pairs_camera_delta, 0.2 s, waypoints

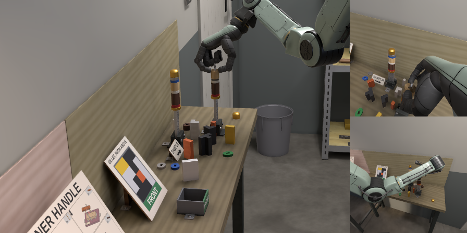R 126 -136 1864, -4 100 -5, -97 -3 23, 10, tips 22 36 128, 24 75 131, 8 54 76, -14 51 67. Camera 748, -5 -93 -36

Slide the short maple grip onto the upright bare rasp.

position x=+0 y=+7 z=+3 rotation rx=+0.2 ry=+0.0 rz=+0.0 grip=-10 thumb thumb_x=+0 thumb_y=+7 thumb_z=-3 index index_x=+1 index_y=-9 index_z=-5 middle middle_x=+0 middle_y=+0 middle_z=+0 ring ring_x=+0 ring_y=+0 ring_z=+0
